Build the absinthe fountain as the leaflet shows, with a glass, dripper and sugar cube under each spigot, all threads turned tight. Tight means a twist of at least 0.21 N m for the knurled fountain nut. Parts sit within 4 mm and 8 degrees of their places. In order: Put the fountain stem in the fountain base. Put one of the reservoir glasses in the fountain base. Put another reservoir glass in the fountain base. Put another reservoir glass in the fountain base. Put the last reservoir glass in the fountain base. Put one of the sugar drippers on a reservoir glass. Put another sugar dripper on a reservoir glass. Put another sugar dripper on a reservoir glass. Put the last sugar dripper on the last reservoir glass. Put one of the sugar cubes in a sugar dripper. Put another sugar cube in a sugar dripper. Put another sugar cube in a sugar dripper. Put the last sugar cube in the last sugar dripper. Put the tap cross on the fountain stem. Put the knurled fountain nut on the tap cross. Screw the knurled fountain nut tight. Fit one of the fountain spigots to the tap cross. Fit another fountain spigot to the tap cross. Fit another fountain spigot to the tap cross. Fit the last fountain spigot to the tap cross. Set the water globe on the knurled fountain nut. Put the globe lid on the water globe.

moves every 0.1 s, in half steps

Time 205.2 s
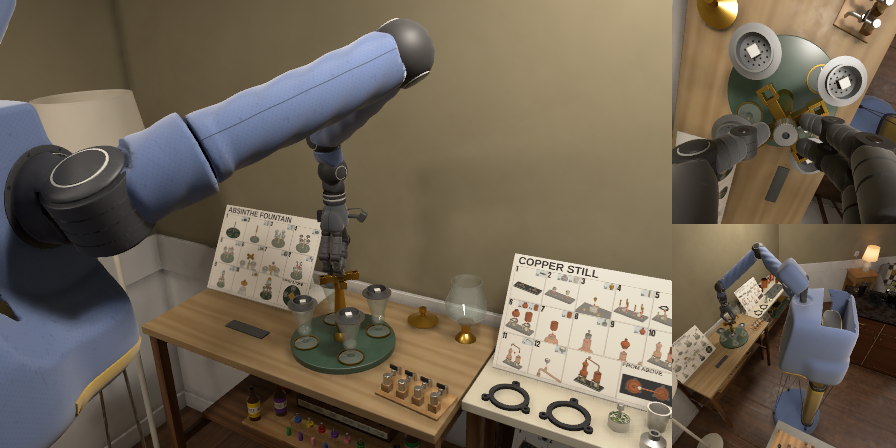C520 R494658602500600500477500403030t500473677i515526679m485525678e527515514

R495496497500400500500e484476513
R496496499500398500500
R494496499500400500500e480476515
R495496497500400500500
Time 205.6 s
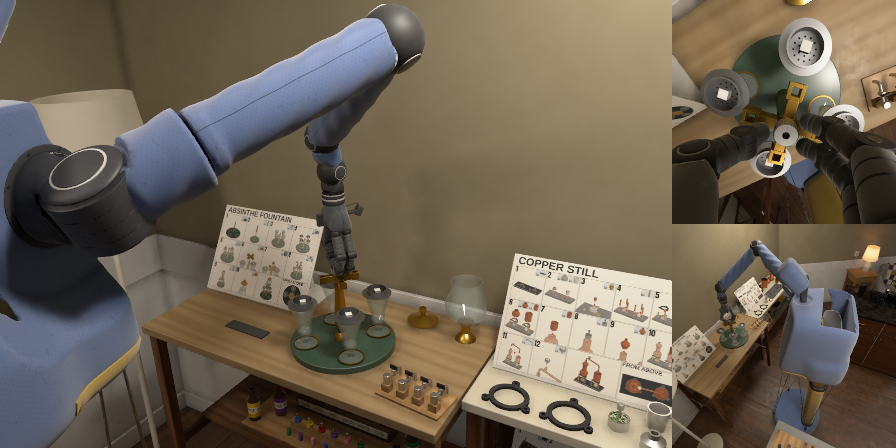C520 R493658602500600500549500413030t500473677i515526679m485525678e523509516

R493496497500400500500e480474513
R495498495500400502500
R497496496500402500500i500499500e489488508
R497496496500406500500e508510497
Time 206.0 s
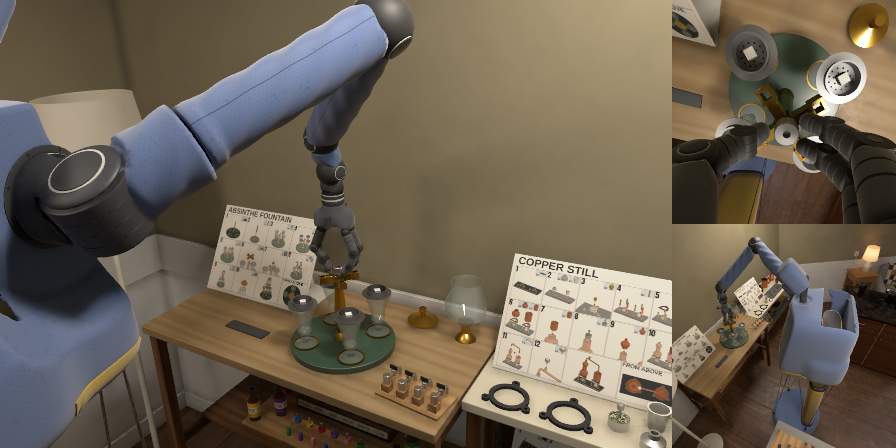C520 R493658602500600500592500461030t500473677i515526679m485525678e519503518

R497498496500414500500e530544485
R499498496500436500500e537556480
R499498496500468500500
hold
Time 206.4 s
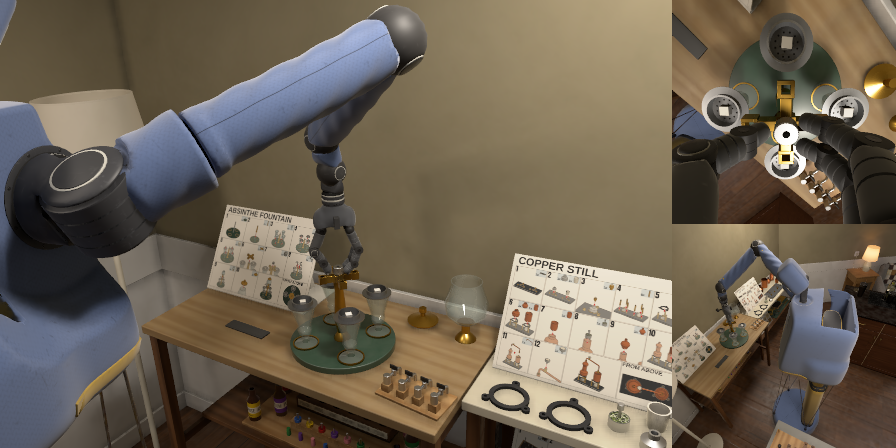C520 R493658601500600500599500515029t500473677i515525678m485525678e524510515

hold
hold
hold
Rt500506500i500494500m500496501e506516501
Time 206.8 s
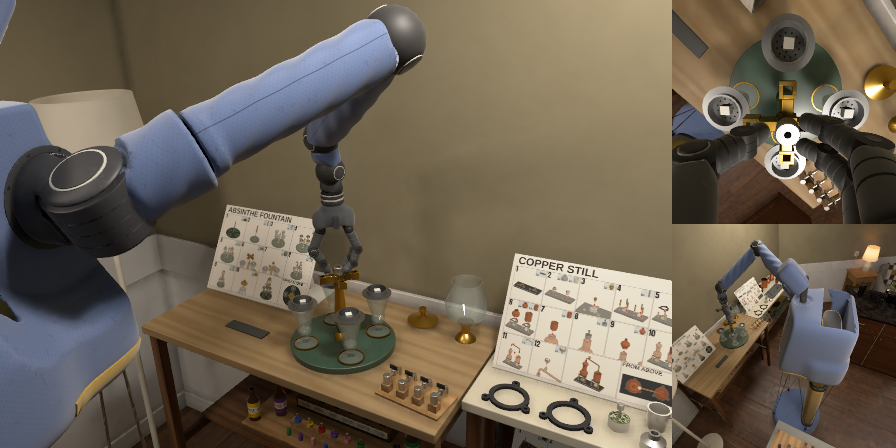C520 R493658601500600500599500516029t500473677i515525678m485525678e524510515

hold
Ri500494500m500495500e510522498
Rt500506500i500494500m500494500
Rt500501499i500499499m500494499
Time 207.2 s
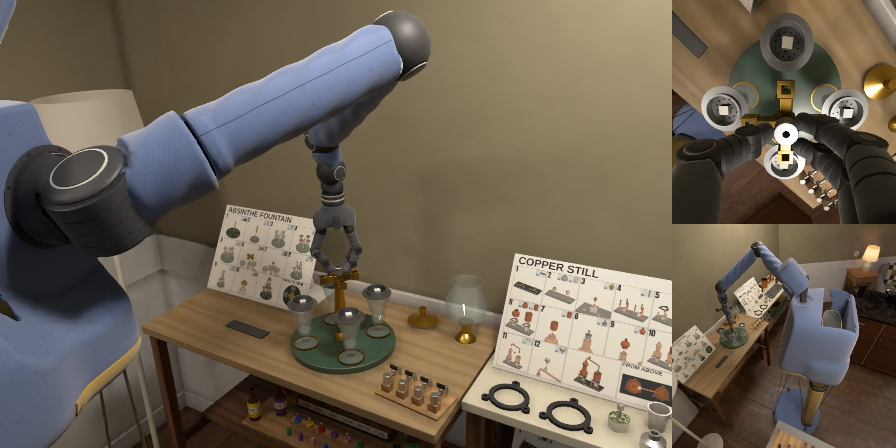C520 R493658601500600500599500516020t500478677i515521679m485521678e526513514

Rm500494500
Rt500504498i500495498m500498499
Rt500509497i500491497m500496498
Rt500511497i500490497m500495497
Rm500494498
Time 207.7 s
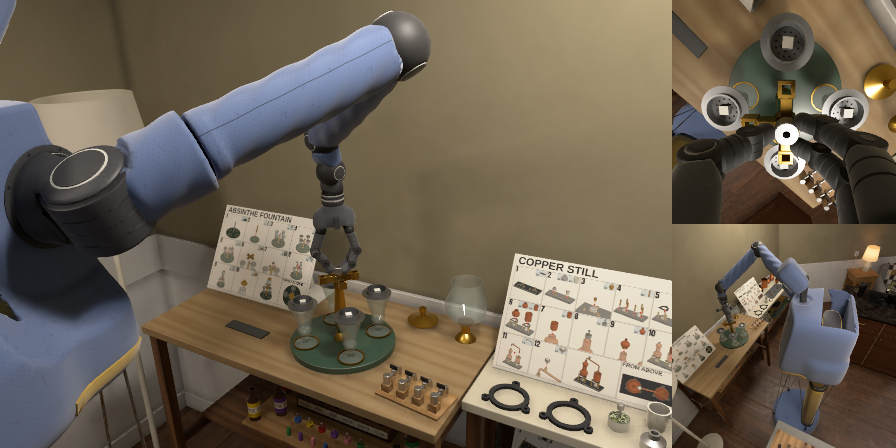C520 R493658601500600500599500516016t500480676i515520678m485518678e526513514

R496496499500512500500m500494498
R496496501500538500500
R498496500500566500500i500490497m500493498
R498496500500586500500t500510496e513528494
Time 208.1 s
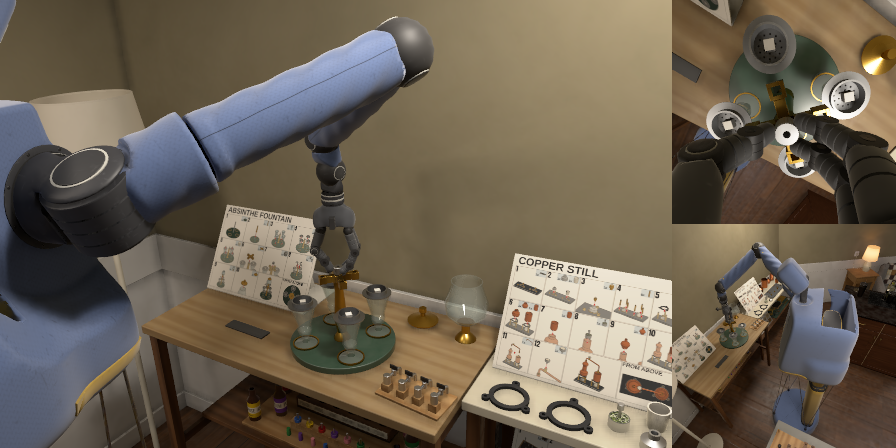C520 R493658601500600500599500490016t500480677i515520678m485518678e527515513

R498496502500598500500t500512496i500488497m500492497
R498496502500602498500t500513495m500492497
R500496502500600498500i500488496e512528496
R500498500502600498500
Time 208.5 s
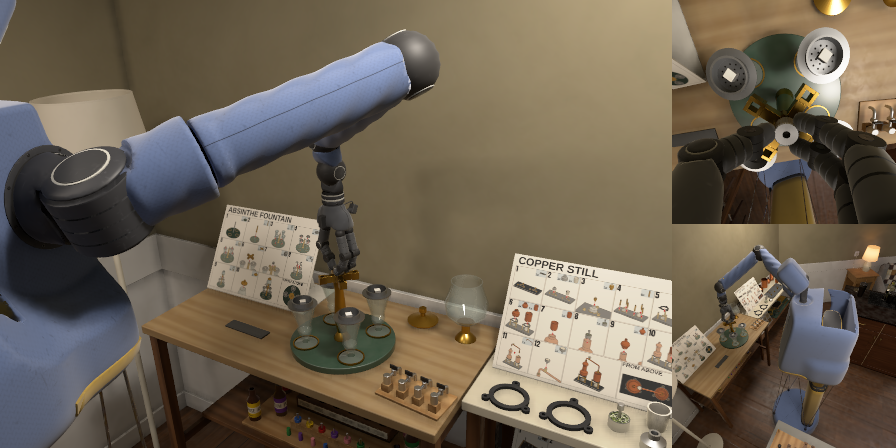C520 R493658602500600500560500420016t500480677i515519679m485517678e530521512

R500496500500600498500
R502496500500602500500e511528494
R502496500500602500500
R502496498500602498500
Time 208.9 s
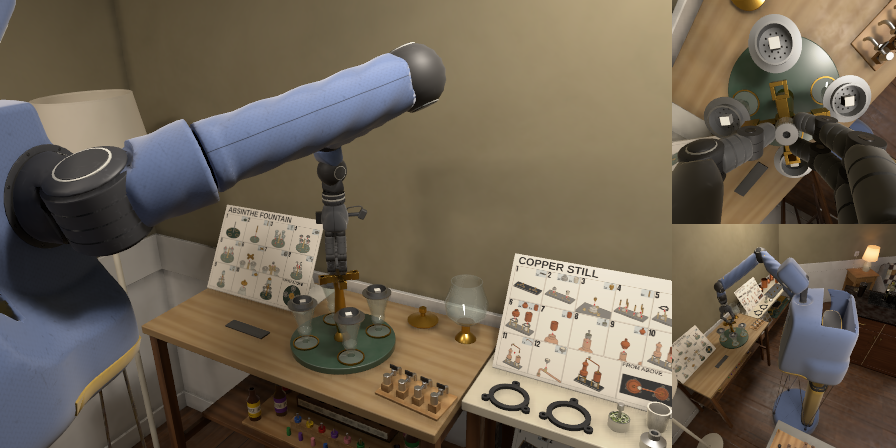C520 R493658602500600500488500401016t500480677i515519679m485517678e532526510

R502496498500600498500e509526494
R501496496500600500500
R501496496500598500500e509524492
R501496494500598498500
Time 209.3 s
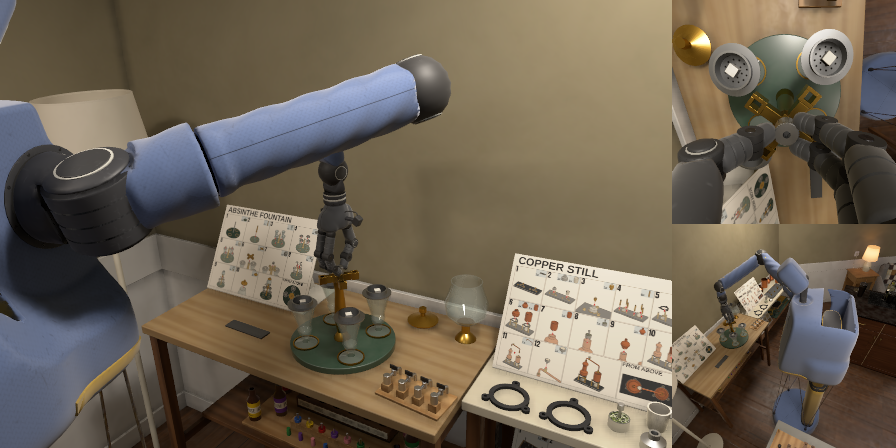C520 R494658602500600500424500434016t500480677i515519679m485517678e534531509

R501496494500596498500e506520497
R499496494500596500500
R499496494500596500500
R499496492500596498500e505518495
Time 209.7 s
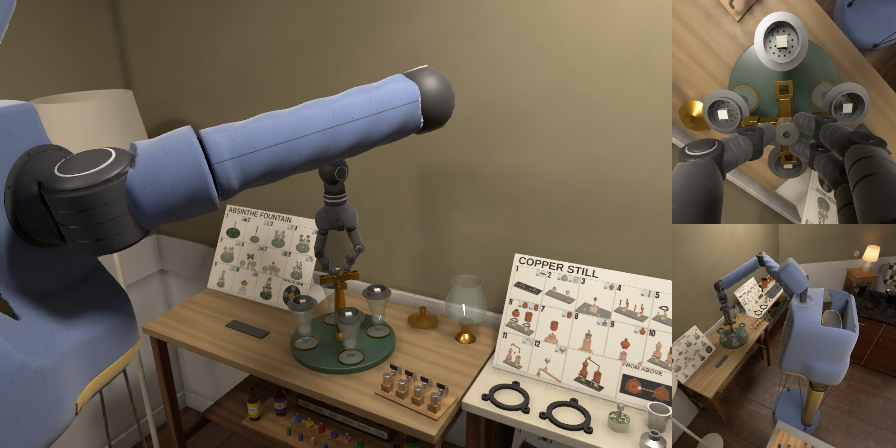C520 R494658602500600500400500500016t500480677i515519679m485517678e536536507

R497496492500596498500e502514500
R497496492500598500500e504520497
R497496492500596500500e505520495
R495496493498594500500
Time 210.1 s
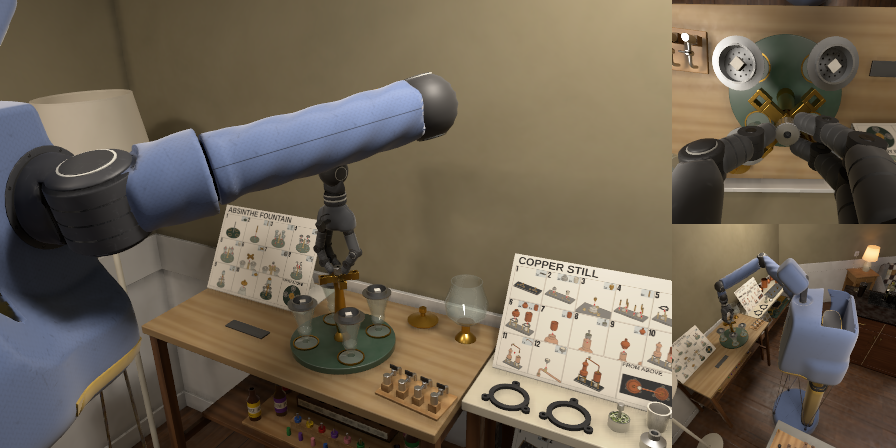C520 R494658601500600501425500566016t500481676i515520679m485518678e537539506

R495496495498596500500
R493496495500596500500e504518497
R493496495500596498500
R493496497500596498500
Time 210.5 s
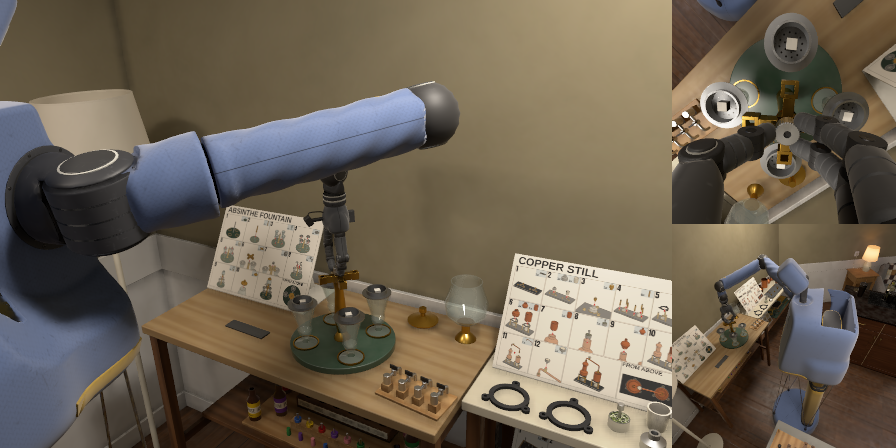C520 R494658601500600500478500598016t500481676i515520679m485518678e537542506

R493496497500596500500e502518500
R493496497500594500500e498498502
R494496499500586500500e493476509
R494496499500568500500e493478509
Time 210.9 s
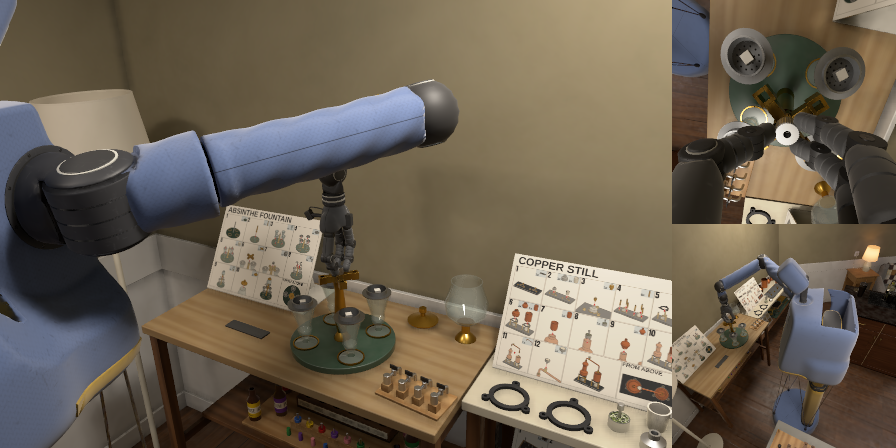C520 R493658601500600500551500586016t500480677i515520679m485517678e537542506

R496496499500536500500
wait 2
R496496499500500500500
hold
Rt500507498i500492498m500495499
Rt500501500i500499500m500499500
Rt500499500i500501500m500501500
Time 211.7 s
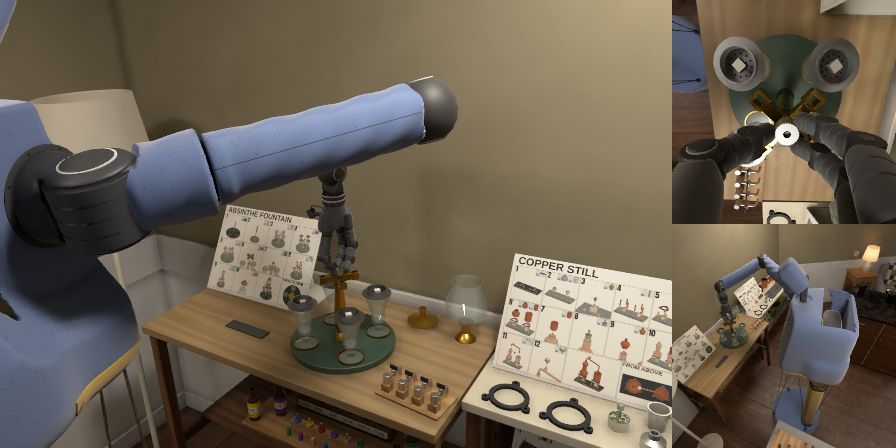C520 R493658601500600500559500581018t500479677i515521679m485519678e537540506

Rt500498500i500502500m500502500
Rt500497499i500503499m500504499
Rt500494499i500506499m500506499
Rm500507499
R498496498i500503500m500505500
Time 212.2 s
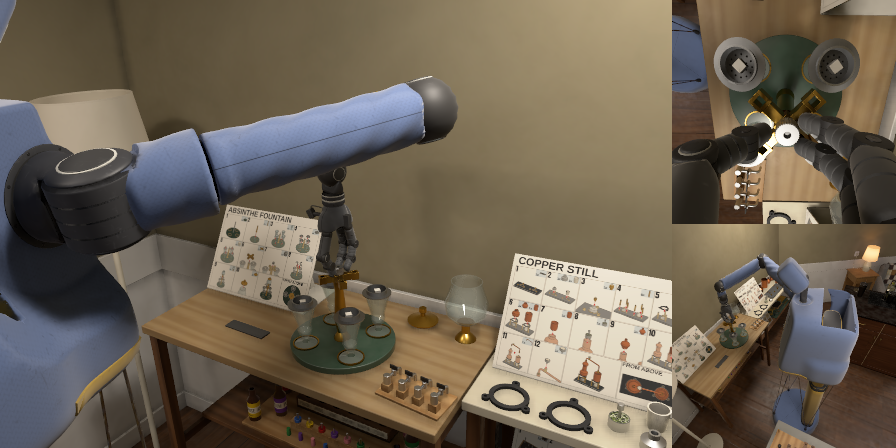C520 R493658601500600500559500581026t500475676i515525678m485523677e537540506

Rm500502501
Ri500499500
R498496498500490500500
R498496498500462500500
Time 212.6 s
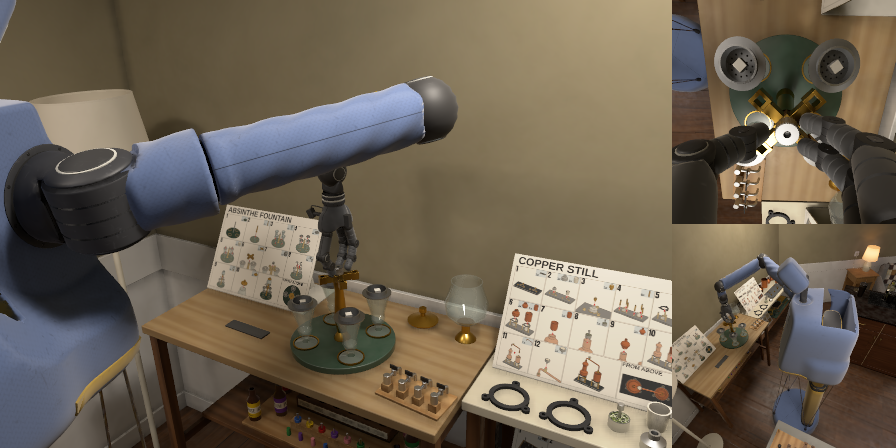C520 R493658601500600500557500582031t500473676i515526678m485526678e537540506

R498498498500434500500e496488503
R498498498500414500500
R500496498500404500500
R500496498500402500500e497488505
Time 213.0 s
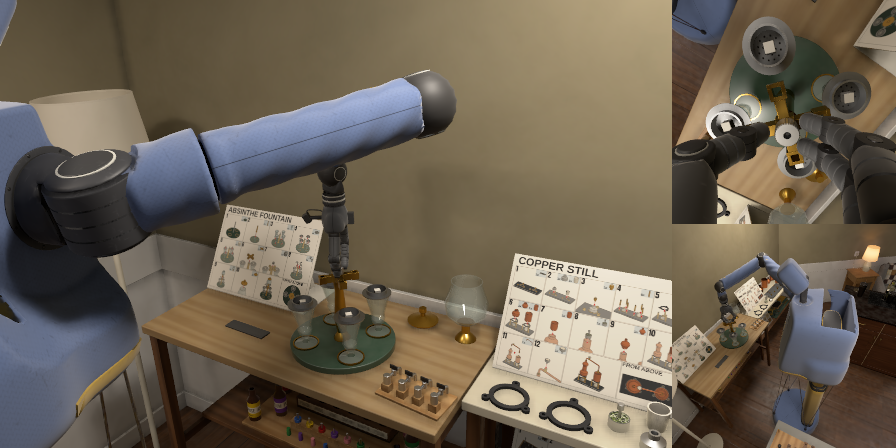C520 R494658601500600500502500600031t500473676i515526678m485526678e536537507

R500498498500402500500
R498496500500402500500e495482505
R498498500500402500500
R498496502500400500500e493482507
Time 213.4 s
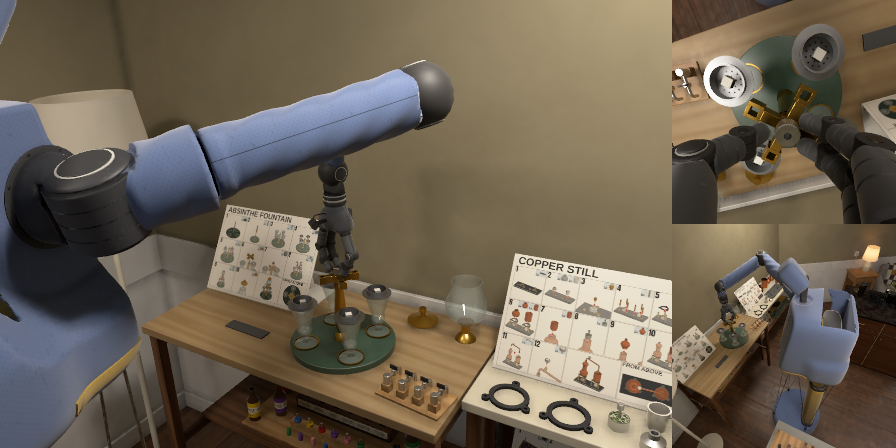C520 R494658601500600500434500575031t500473676i515526678m485526678e535533508

R498496500500402500500
R498496500500402500500e493482507
R498496500500402500500
R496496501500402500500e491478508
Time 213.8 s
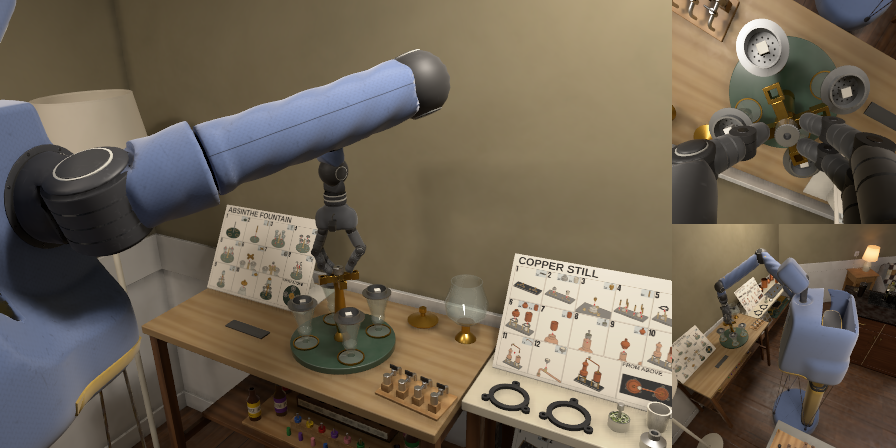C520 R494658601500600500401500511031t500473676i515526678m485526678e534529509

R496498501500402500500
R496496501500400500500
R496496501500400500500e491480508
R496496501500402500500
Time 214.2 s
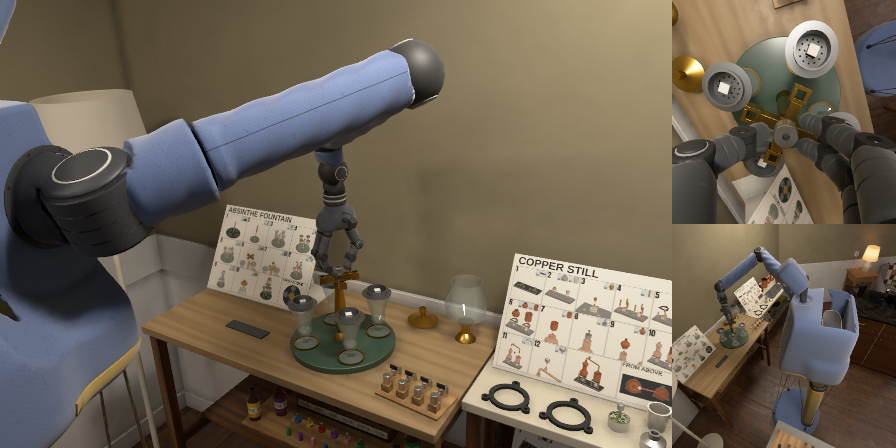C520 R494658602500600500419500441031t500473676i515526678m485526678e531524511

R496496501500402500500e488480512
R494498499500402500500
R494496499500400502500e487478510
R496496499500402502500
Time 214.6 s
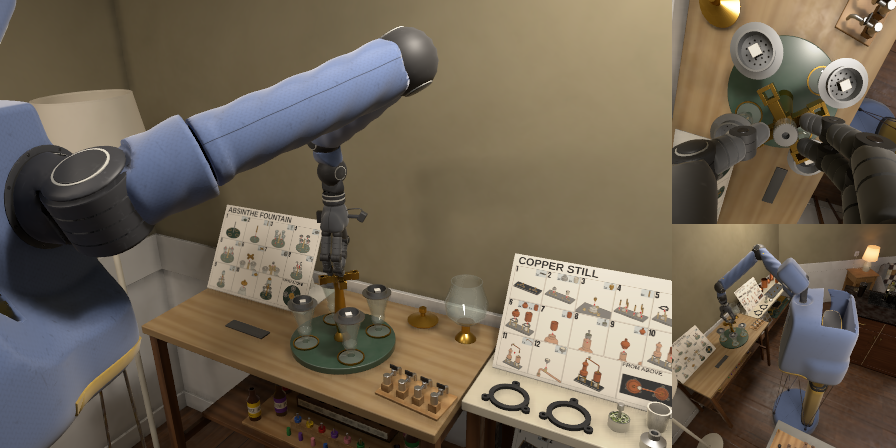C520 R494658602500600500470500404031t500473676i515526678m485526678e529518513

R494496499502400500500e486476510
R494496499502402500500
R495496497500400500500e484476513
R495496497500402500500
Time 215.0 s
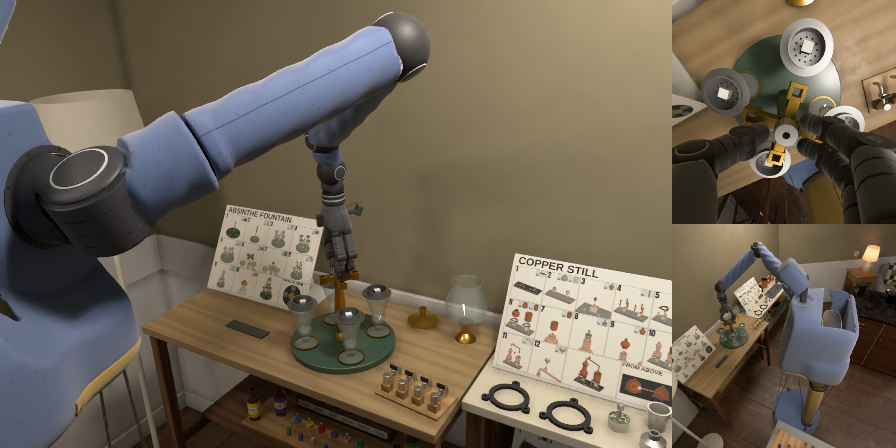C520 R493658602500600500551500414031t500473676i515526678m485526678e525512515

R493496497500402500500e482476513
R495498497500402500500
R495496497500402502500
R497496494500408502500e508512497
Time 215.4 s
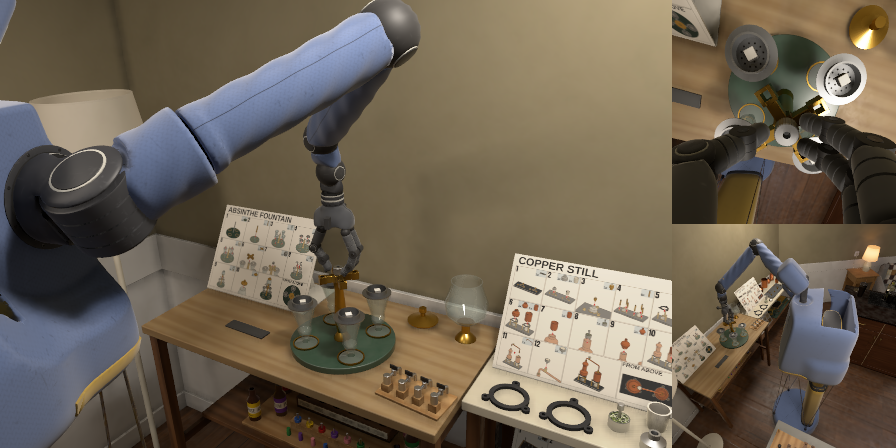C520 R493658602500600500595500470031t500473676i515526678m485526678e522506517

R497496496500416500500e530546485
R499498496500448500500e528550487
R500500498500480500500
hold
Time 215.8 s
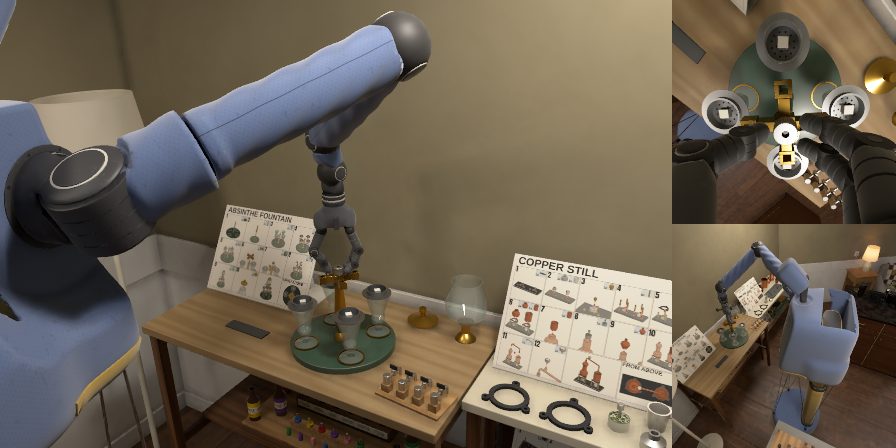C520 R493658601500600500599500510031t500473676i515526678m485526678e526513514

hold
hold
R496496499
hold
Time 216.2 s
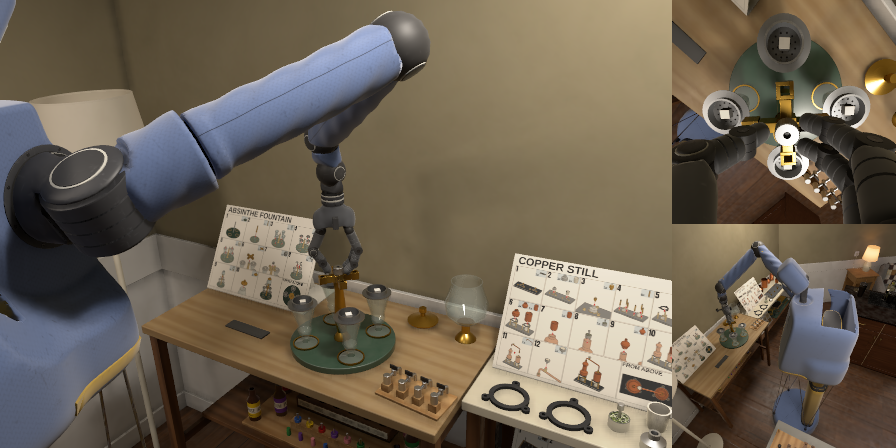C520 R493658601500600500599500510031t500473676i515526678m485526678e526513514

R495496497
R495496497
hold
hold
Rt500504501i500495500m500494500
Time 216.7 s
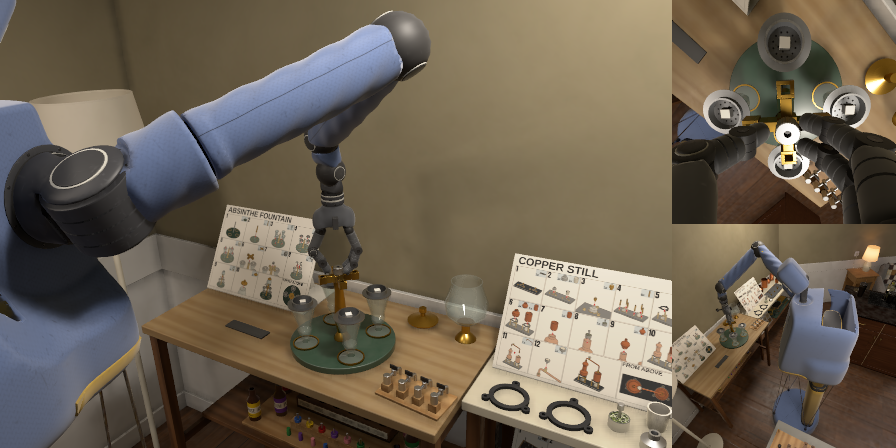C520 R493658601500600500599500510031t500473676i515526678m485526678e526513514

Re506516499
Ri500495500m500494500
Rt500505500i500499500m500494500
Rt500506500m500494500
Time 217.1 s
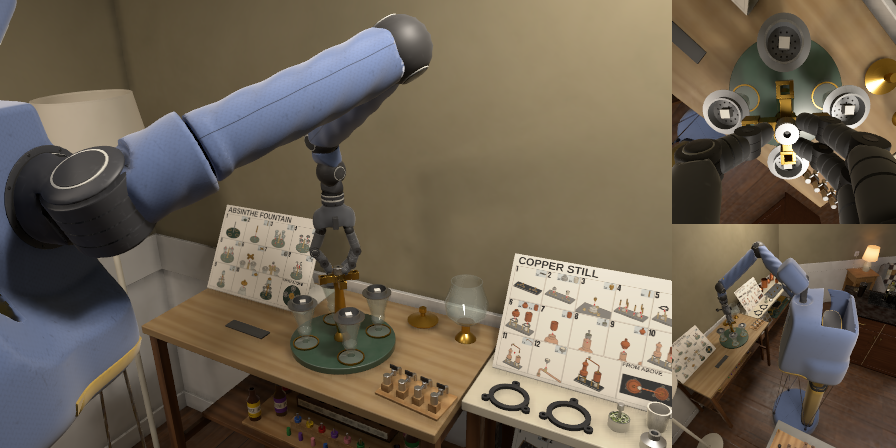C520 R493658601500600500599500510020t500478677i515522678m485520679e527514514

Rt500506500m500499500
Rt500502499i500497499m500497499
Rt500505497i500493498m500493497
Rt500509496i500490497m500489496
hold
R496496499500518500500t500507497i500493498m500492497
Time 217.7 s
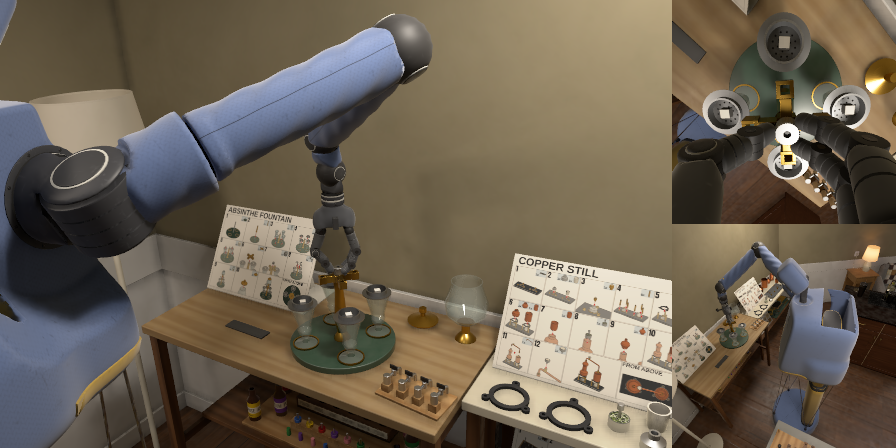C520 R493658601500600500599500510017t500480676i515521678m485518678e527514514

R496496501500556500500
R496496501500586500500
R498496500500596498500t500508497i500493498
R498496502500598498500t500511496i500491497m500491497
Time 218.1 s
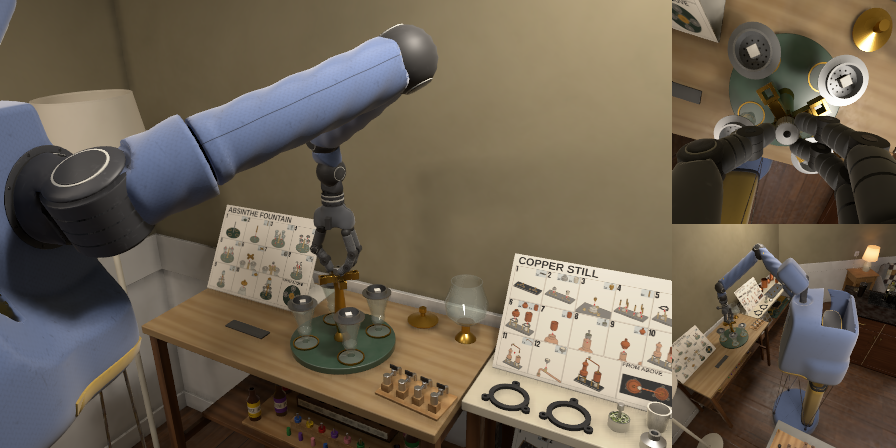C520 R493658601500600500590500457016t500480676i515520678m485517678e529519512

R498496502500598500500e512530496
R500496500500598500500
R500496500500598498500
R500496500500598498500e510526496
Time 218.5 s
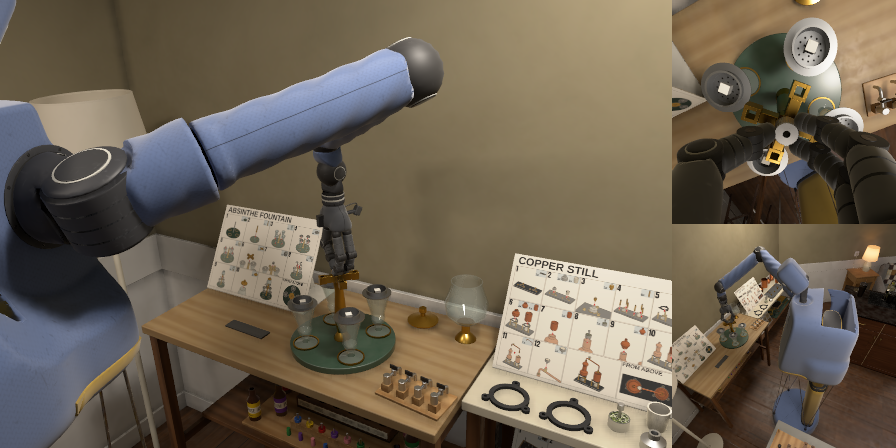C520 R493658602500600500539500408016t500480676i515520678m485517678e531525511

R502496500500600498500
R502496498500598498500
R501496496500598500500e509524492
R501496496500598500500
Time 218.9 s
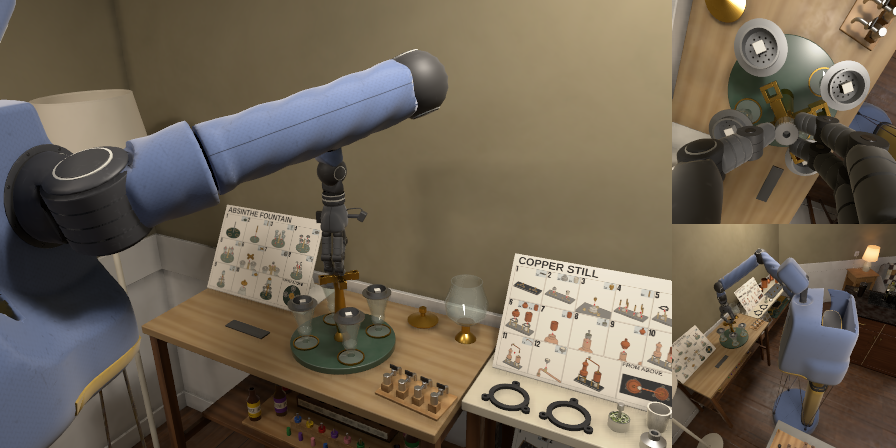C520 R493658602500600500467500406016t500480676i515520678m485517678e533529509

R501496494500596498500
R501496494500598498500e507522495
R501496494500600498500
R499496492500600500500
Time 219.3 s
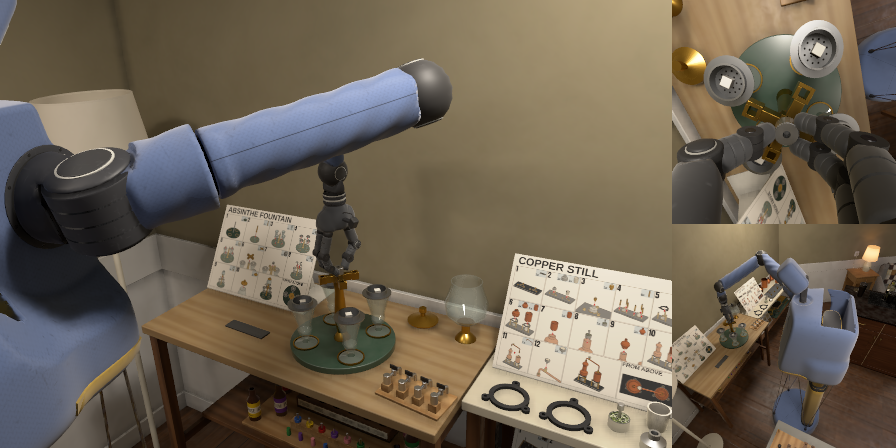C520 R494658602500600500413500451016t500480676i515520678m485517678e535534508

R499496492500598500500e507520493
R499496492500596500500
R497496492498596498500
R496496490498596500500e504522499
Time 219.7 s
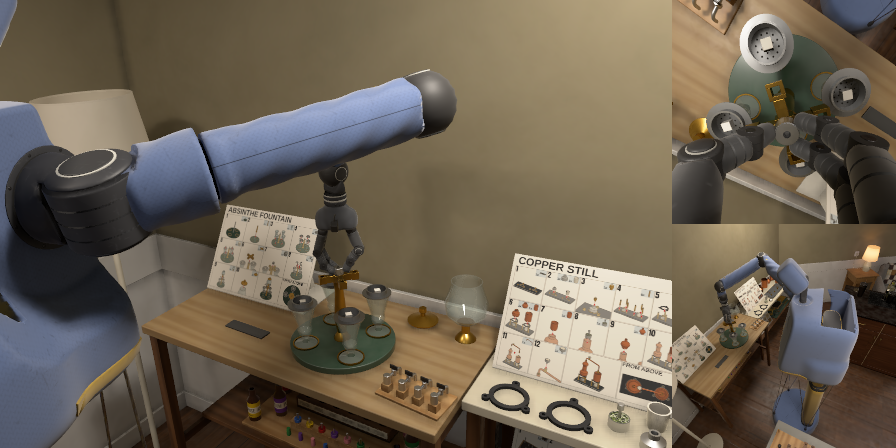C520 R494658602500600501401500513016t500480676i515520678m485517678e536538507

R494496491500598500500e504518497
R494496491500600500500e504520497
R493496493500598500500e502520500
R493496493498598500500
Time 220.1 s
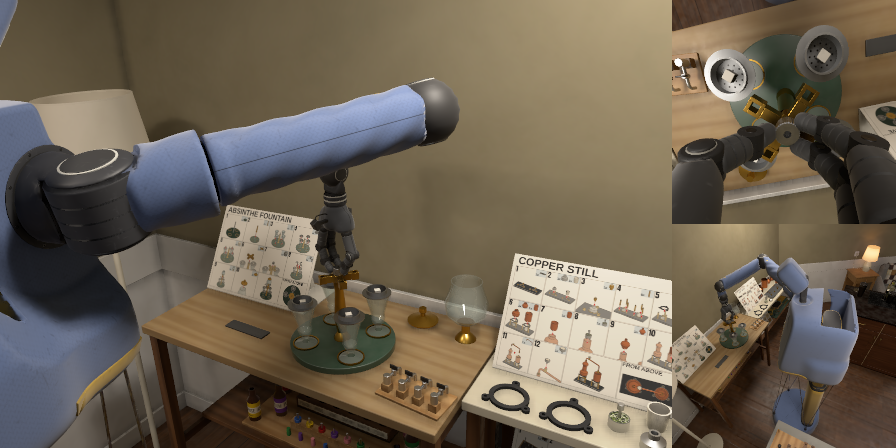C520 R494658601500600501442499582016t500481676i515520678m485518678e537541505

R493496495498598500500
R491496495500598500500e502518500
R491496497500596498500e502516502
R491496497500598500500e502518500
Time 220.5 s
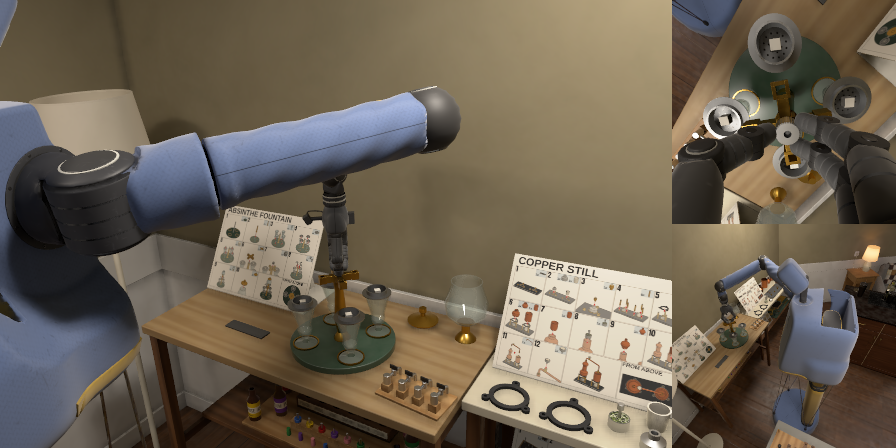C520 R494658600500600500511500599016t500481676i515521678m485518678e538545505

R492496499500598500500e500518502
R494494499500576500500e500518502
R494496499500538500500
hold
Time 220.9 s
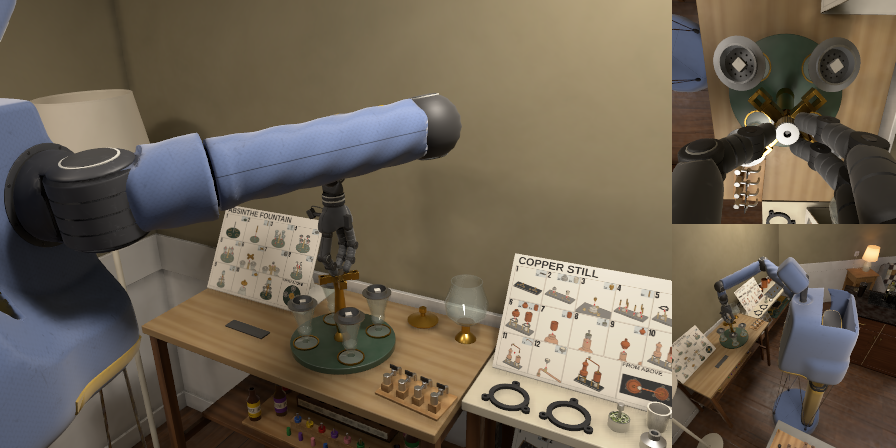C520 R493659600500600500560500580016t500481676i515521678m485518678e538547505

Rt500509496i500492497m500493497
Rt500510496i500491497m500492497
Rt500505498i500495498m500496498
Rt500500501i500499500m500499500e497490505
Rt500498500i500501500m500501500
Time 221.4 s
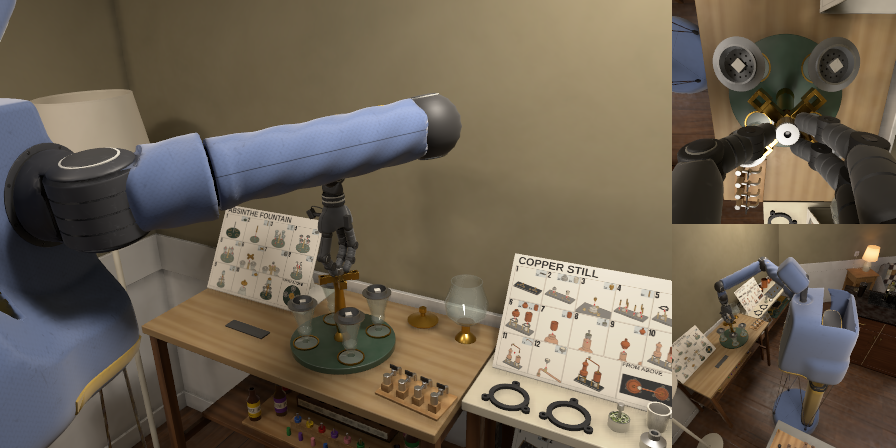C520 R493659600500600500560500580017t500480676i515521678m485518678e538546505

Rt500497500i500503500m500503500
R496496499t500496500i500504500m500504500
Rt500495500i500505500m500506500
Rm500506500
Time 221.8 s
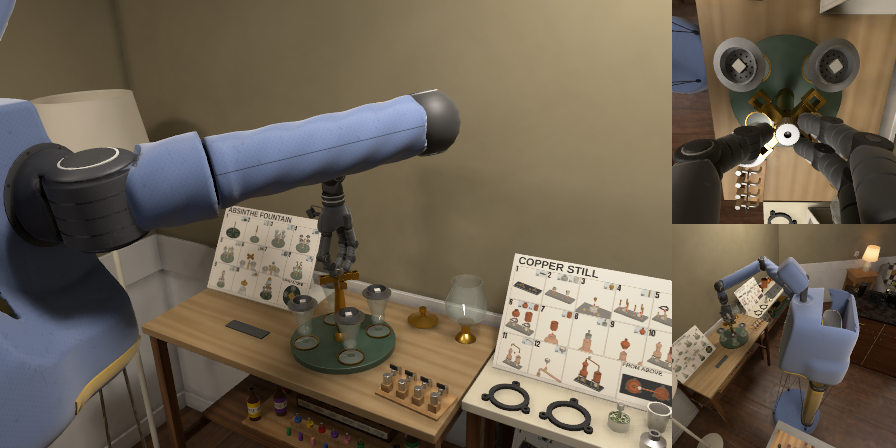C520 R493658601500600500560500580025t500476677i515525678m485523678e538546506

Rt500497500i500501500m500504500
Rm500501500
hold
R498496498500486500500i500499500
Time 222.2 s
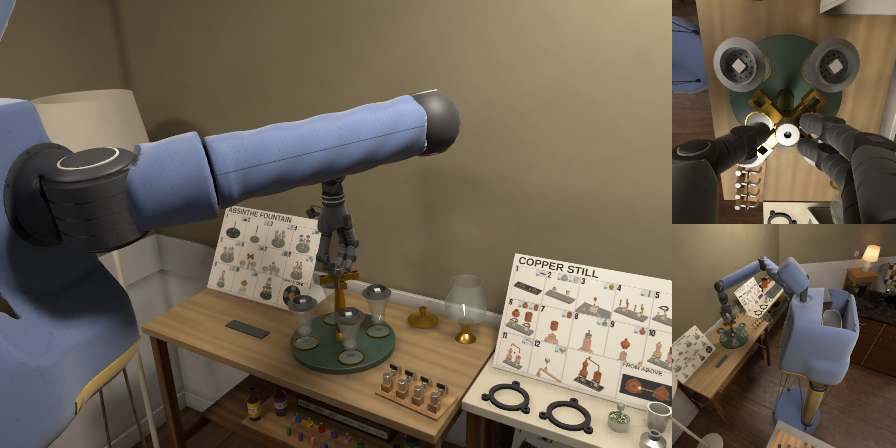C520 R493658601500600500559500580030t500473677i515526678m485526678e538546505

R498496498500458500500e498490500
R498498498500432500500
R498496498500414500500
R500496498500404500500e498488502
